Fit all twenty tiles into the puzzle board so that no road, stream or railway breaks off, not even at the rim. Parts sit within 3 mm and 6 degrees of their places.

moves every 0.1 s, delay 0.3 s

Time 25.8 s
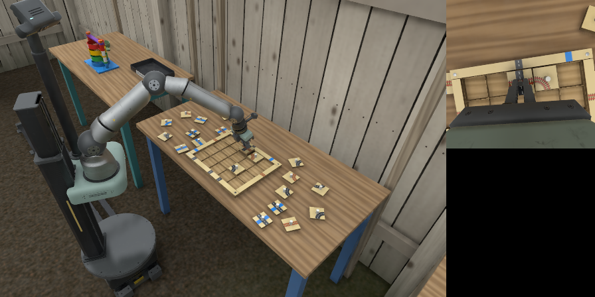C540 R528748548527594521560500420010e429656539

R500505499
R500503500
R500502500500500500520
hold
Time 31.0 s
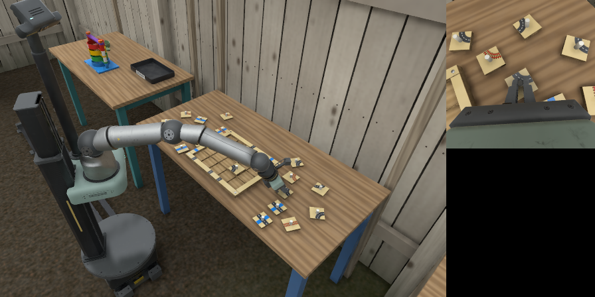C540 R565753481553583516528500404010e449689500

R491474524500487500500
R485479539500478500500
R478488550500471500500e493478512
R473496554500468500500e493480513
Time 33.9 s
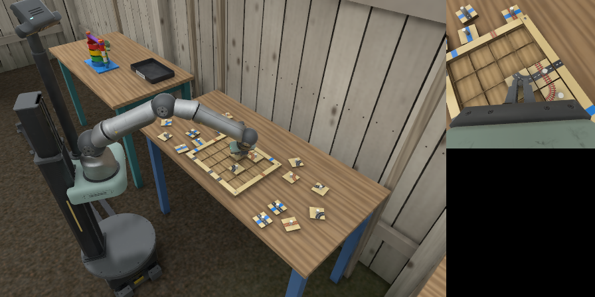C540 R516749538484583554596500528010e441667513

R500502500500500499520
hold
hold
hold
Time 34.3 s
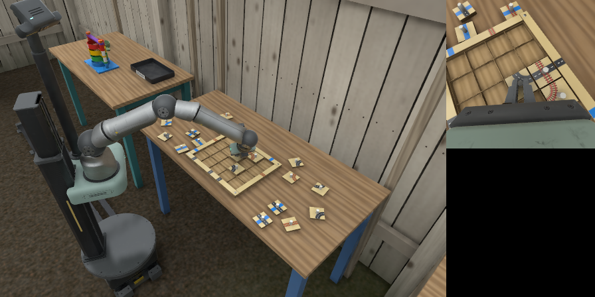C540 R516751538484583554596500528010e442668513

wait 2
R500494500
R500486500
R497478502499499499500
R493474506498497498500
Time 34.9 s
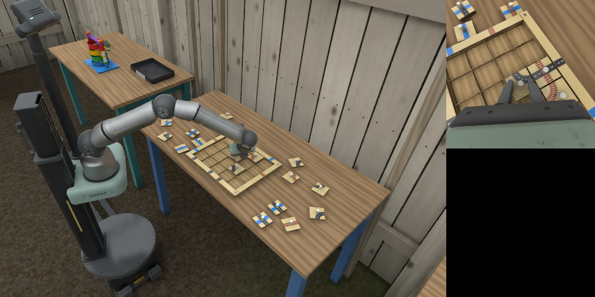C540 R516751538485583554596499528030e442668513

R485474514497493496500
R477479521496490493500
R469488527494487490500
R465496530492484489500
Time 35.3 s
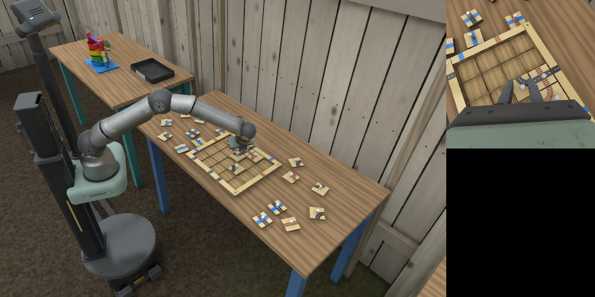C540 R514741540485584552595498531030e438662514

R464499531492483490500
R463500531492483490500
R464500530491483491500
R464500531491483492500
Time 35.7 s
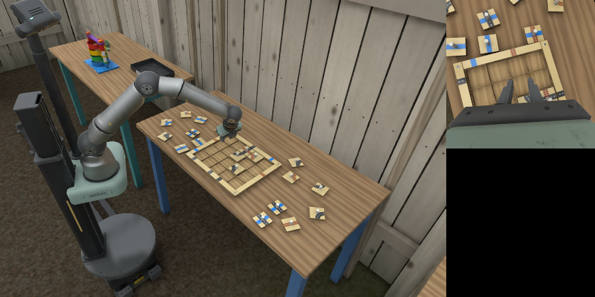C540 R500737552488591541585488551030e426647522

R464500530491482492500
R464500529491482493500
R465501530491482494500
R465503529491482494500
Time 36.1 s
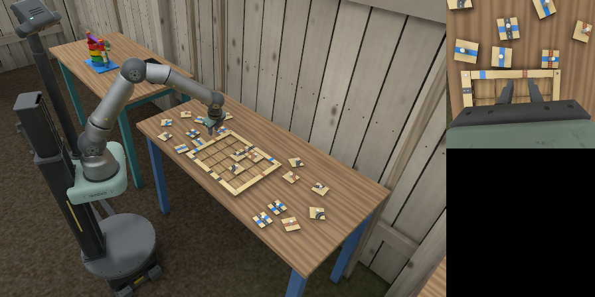C540 R484737565492596526567486573030e413637530

R465508528491483495500
R468512526492484496500
R475516522493487498500
R481516516494490498500
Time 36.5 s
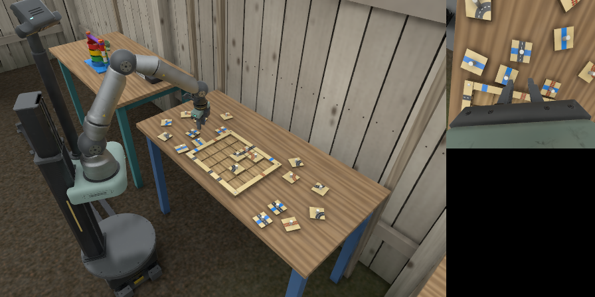C540 R468738578497599511543491590030e402632537

R489513509497494499500
R494507504499497500500
hold
hold
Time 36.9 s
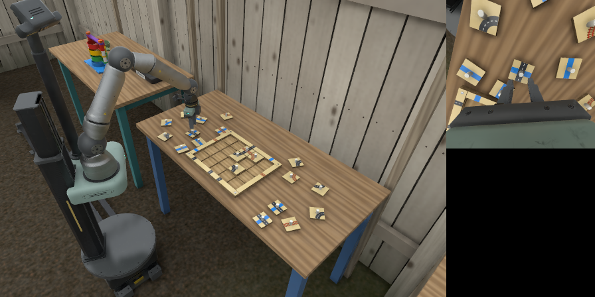C540 R458745586500600501525499597030e398632544

R500500500
hold
R500501500
R500506500
R500512500
R500516500
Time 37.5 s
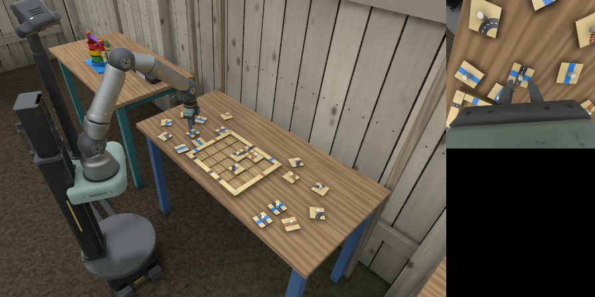C540 R457746587500600500524500597030e398633545

R500518500
R500514500
R500508500
R500503500
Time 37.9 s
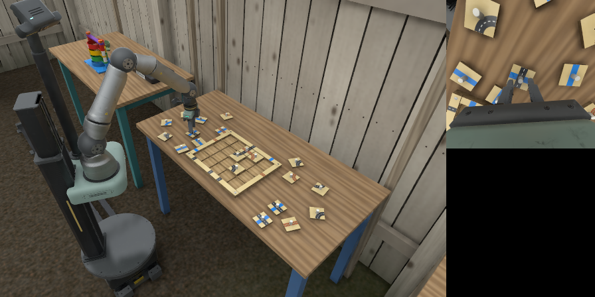C540 R457750587500600500524500597030e400634547

hold
R500500500500500500470
hold
hold
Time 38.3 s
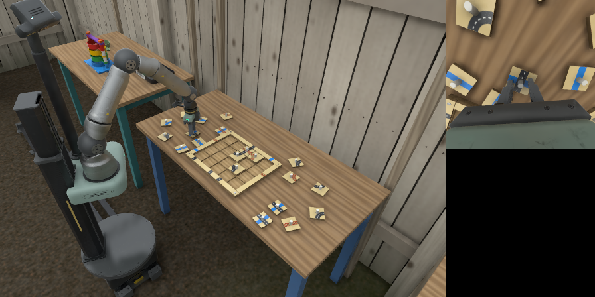C540 R457754587500600500524500597030e401636548

hold
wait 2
R500493500
R500486500
R500479497500497500500
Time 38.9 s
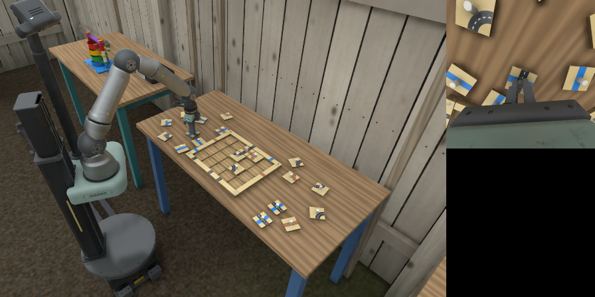C540 R457754587500600500524500597010e401636548

R502475493500494500500
R505475483500486500500
R508481473499477500500
R511490465500470500500
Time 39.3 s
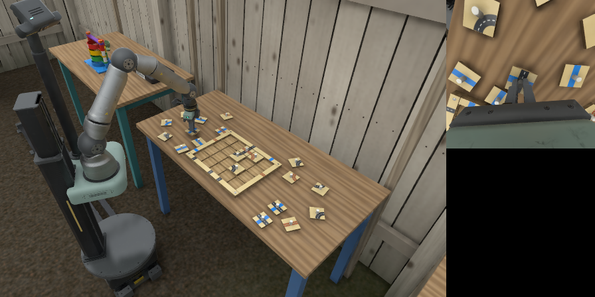C540 R457749587500600501522500598010e399634546

R512497461500465500500
R513500459500464500500
R513500459500464500500
R513500459499464500500
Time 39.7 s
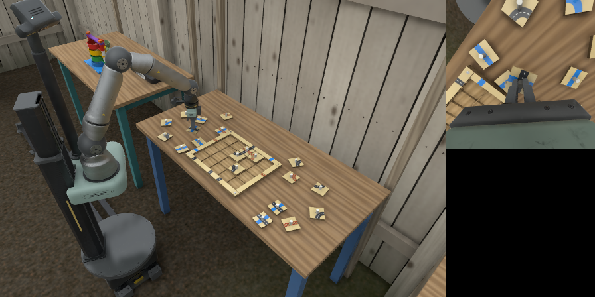C540 R461741576500600500490500600010e397630537

R513500460499464499500
R512501462500466500500
R510503466500470500500
R508507474500477500500
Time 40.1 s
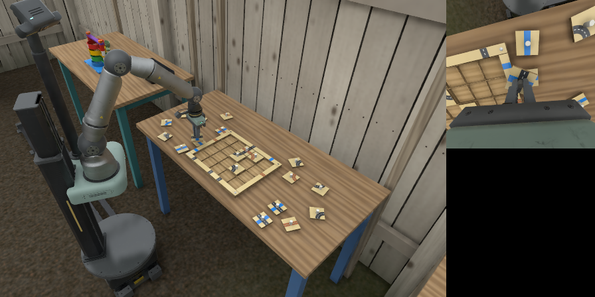C540 R466741558500600500440500580010e400629528

R505510483500484500500
R503512491500491500500
R501512496500496499500
R501509499
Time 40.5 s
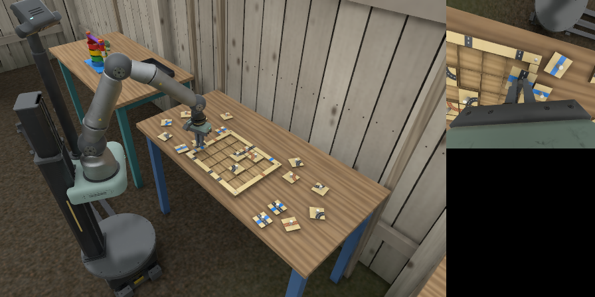C540 R471742543500600500411500546010e402629520

R500506500
R500503500
hold
hold
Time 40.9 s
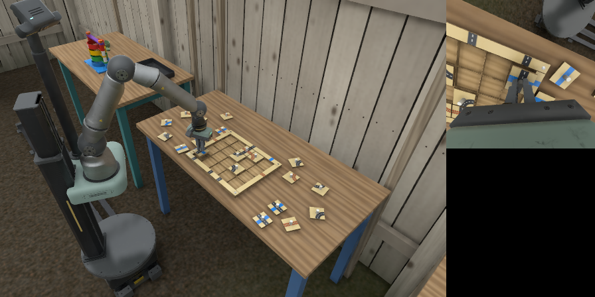C540 R472747541500600500408500538010e405630519

R500502499
R500506498
R501508498
R501508499
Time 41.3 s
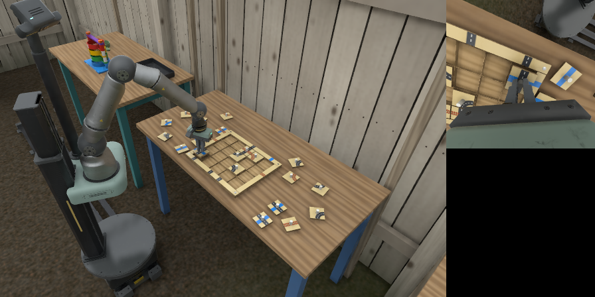C540 R472748541501600500408500538010e405631520

R500507500
R499506500
R500504500
R500502500500500501520
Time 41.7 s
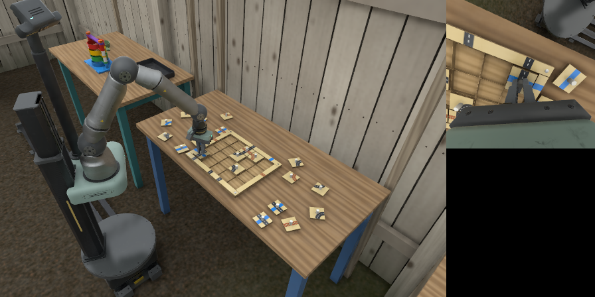C540 R472751540500600500408500538010e407632520

hold
hold
hold
hold
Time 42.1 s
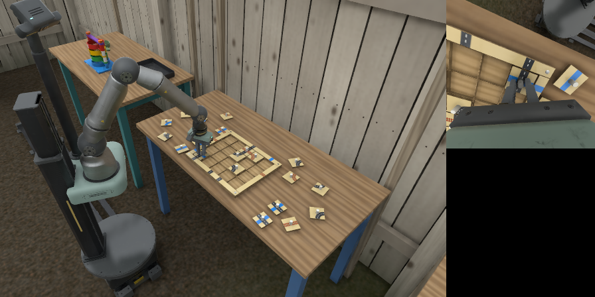C540 R472753540500600500408500538030e408632520

hold
R500494500
R499488500
R496481503500499499500
R491478507500498500500
R479480517500496500500
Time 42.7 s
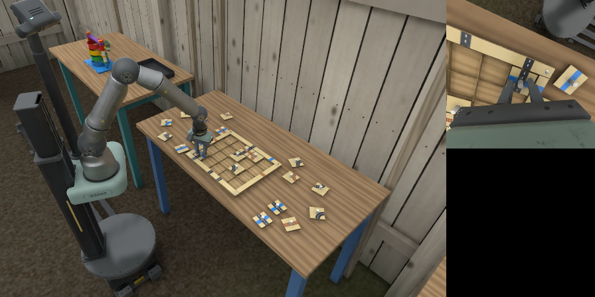C540 R472752540500600500408499538030e408632520

R467486527500494500500
R455492535500492500500
R450497539500491500500
R447500541500490500500
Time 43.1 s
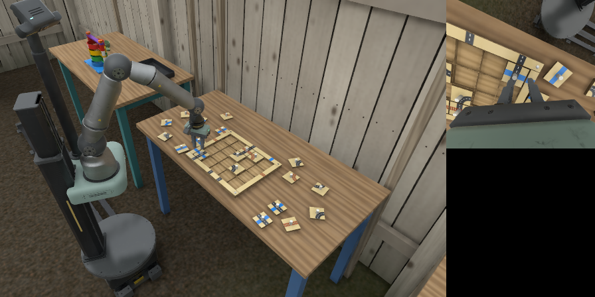C540 R467743544500600501406500535030e400628520

R447502541500490501500
R449504539500491501500
R454507537500492500500
R462508530500493500500
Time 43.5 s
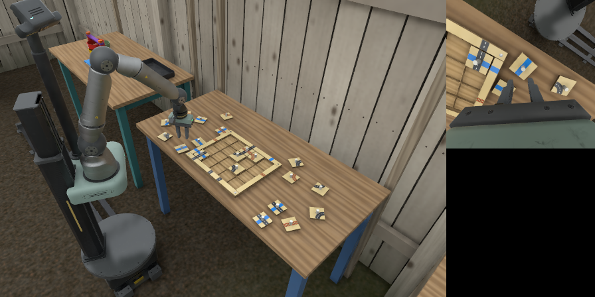C540 R446741560501600500403501522030e388623523

R471509523500494501500
R483507513
R492504507
R497501502500499500500
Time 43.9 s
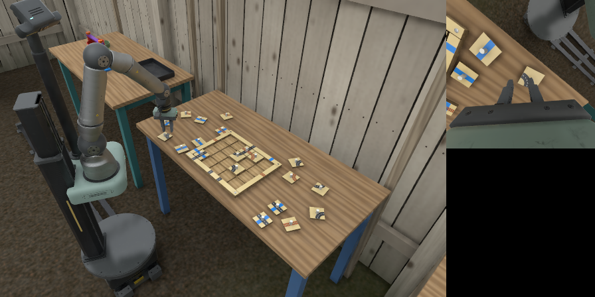C540 R426744576501600500400501510030e382622527

hold
hold
R501500500
hold
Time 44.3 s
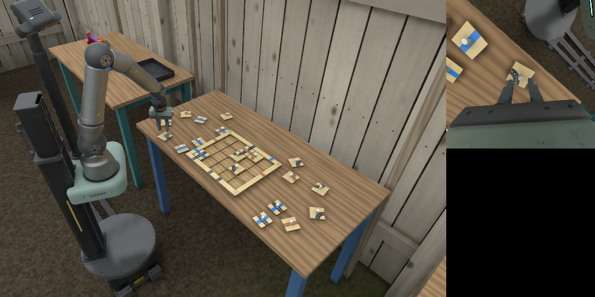C540 R421746580500600500400500507030e383622529

hold
R500506500
R500513501
R501517501
R501518500
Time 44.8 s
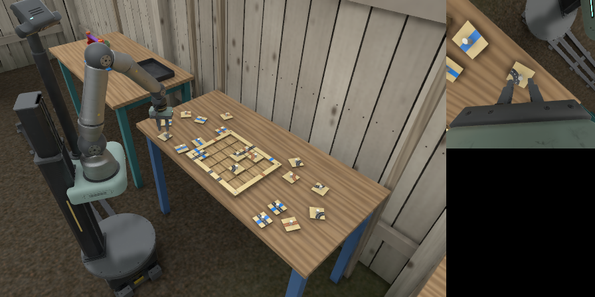C540 R421746580500600500400500506030e383622529

R500514500
R500508501
hold
hold
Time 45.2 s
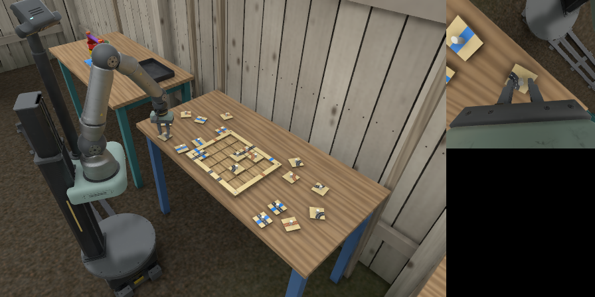C540 R421753580500600500400500506030e388625533

R500500500501500500470
R500500500
hold
hold
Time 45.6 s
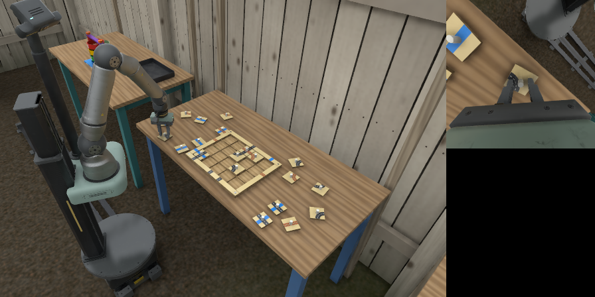C540 R421755580500600500400500506029e389625534

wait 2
R500493500
R500486499500501500500
R503478498500503500500
R508474496500506500500
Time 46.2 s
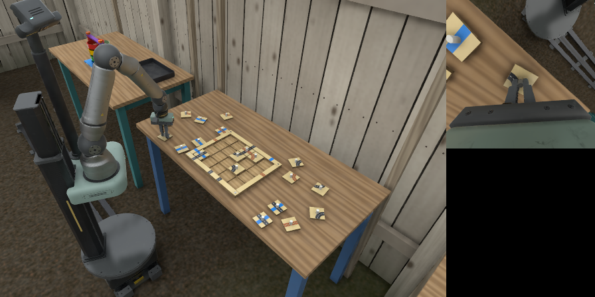C540 R421754580500600500400500506010e389625533

R519475491499515500500
R530480486499524500500
R539489482500531500500
R544496479500535500500
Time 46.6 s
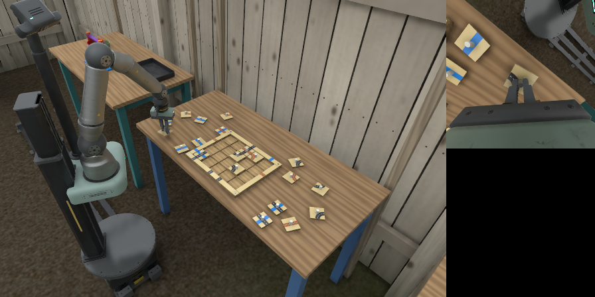C540 R424744579500600501401500514010e383622529

R546500479500537500500
R547501479500538500500
R547500478500538500500
R547500478500537500500
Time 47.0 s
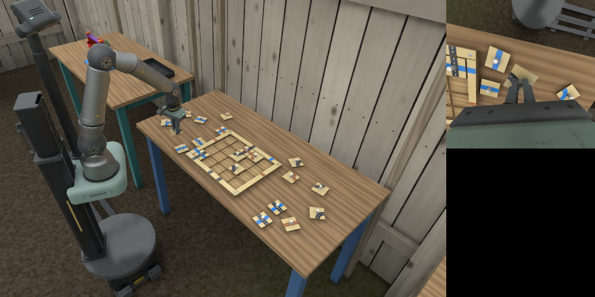C540 R441740571500600500419500559010e386623527

R546500478500537499500
R545501479500536499500
R542501480500534500500
R538502482500531500500
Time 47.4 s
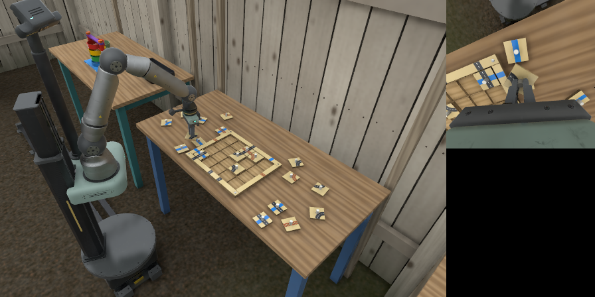C540 R462740561499600500464500593010e396627528

R529507486500524500500
R520511491500516500500
R511514495500508499500
R504513498500503499500
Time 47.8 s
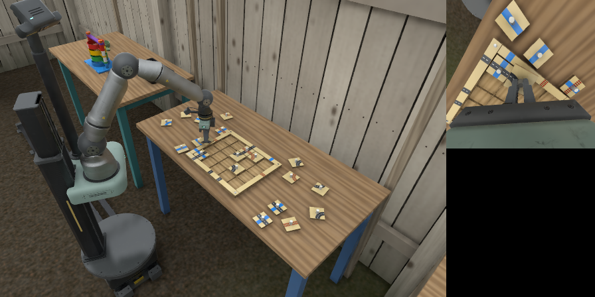C540 R479741553500600500513500599010e406632530

R500510500
R500506501
hold
R500501500
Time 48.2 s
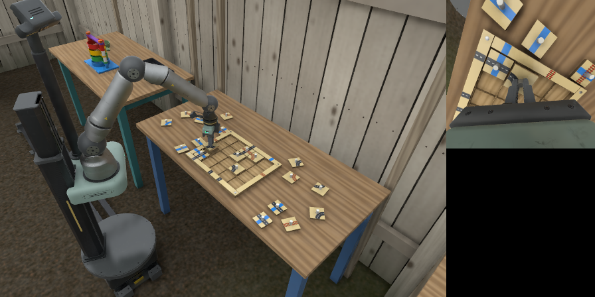C540 R484747551500600500525500597010e411636531

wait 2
R500502500
R501505500
R501508499
R501508499
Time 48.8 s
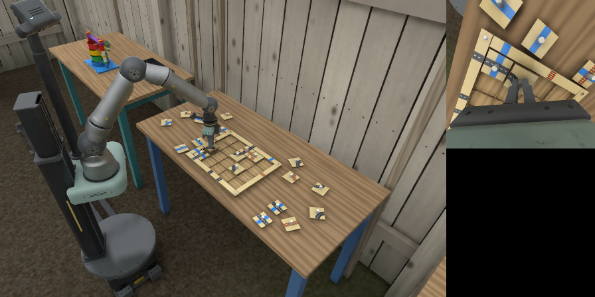C540 R484748551500600500525500597010e412637532

R500507500
R500506501
R500504500
R500502500500500500521
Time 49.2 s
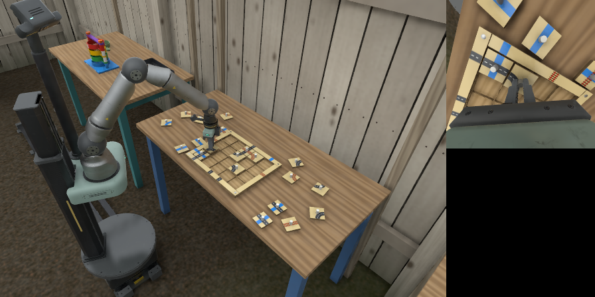C540 R484751551500600500525500597010e414638532

hold
hold
hold
hold
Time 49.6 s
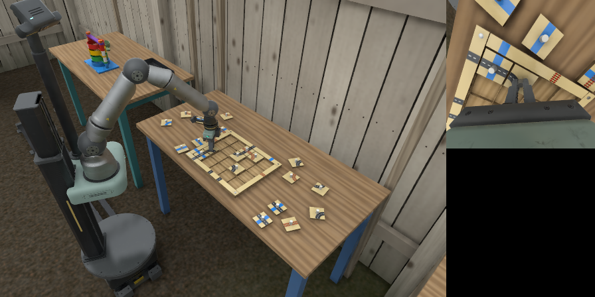C540 R484753551500600500524500597019e414639532

hold
R500496500
R499490501
R496485504500497500500
R490483510500492500500
R479486521500485500500
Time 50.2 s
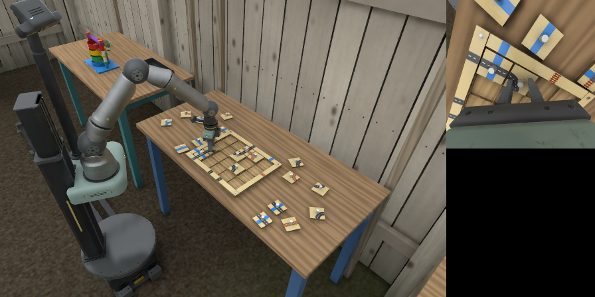C540 R484752551500600500525500597031e414639532

R470492530500478500500
R468498532500477500500
R472502527500480500500
R481503518500486500500
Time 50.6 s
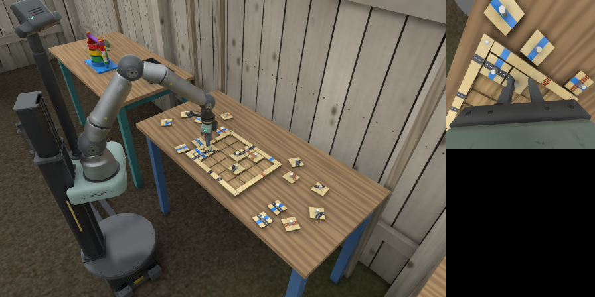C540 R479746556500600500512499599031e409635532

R490502510500493500500
hold
R499500501500499501500
hold
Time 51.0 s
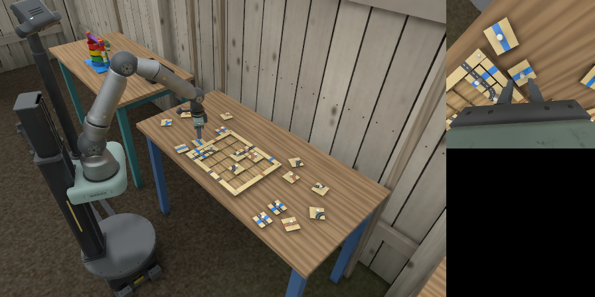C540 R467746567501600500483500599031e403632534

R500500500500500500500
R500501500
R500506500
R501512500
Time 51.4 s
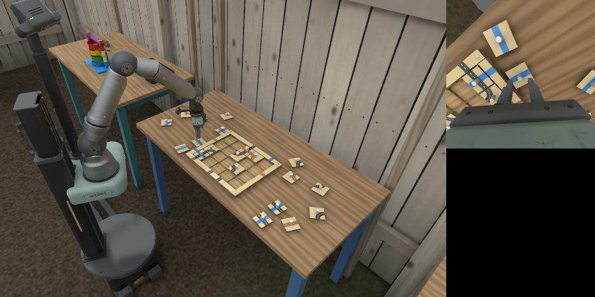C540 R466746568500600500480500598031e403632534

R501517499
R500518499
R500514500
R500508500
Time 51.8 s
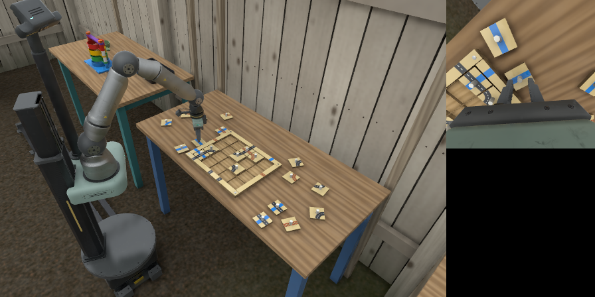C540 R467749568500600500480500598031e404633535

hold
hold
R500500500500500500469
hold
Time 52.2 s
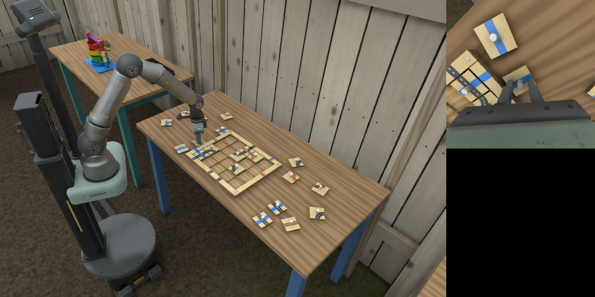C540 R467755568500600500481500598031e407635536

hold
hold
hold
hold
